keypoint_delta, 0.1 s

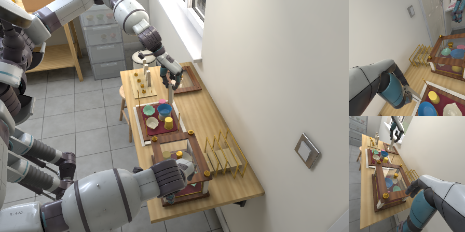R 25 831 500, 0 100 -1, 51 1 86, 90, tips 21 3 153, 34 113 154, 9 113 155. L -8 808 1048, -2 100 -1, -94 -1 35, 5, tips 21 -39 153, 24 -75 155, 9 -55 80. Base. Camera 1067, 1 70 72, 100 -1 0

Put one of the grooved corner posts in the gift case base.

R500500499498500497503500505t500500500i500500500m500500500 L515490468506500495498500509t501493498i501506498m500500500 B500500500
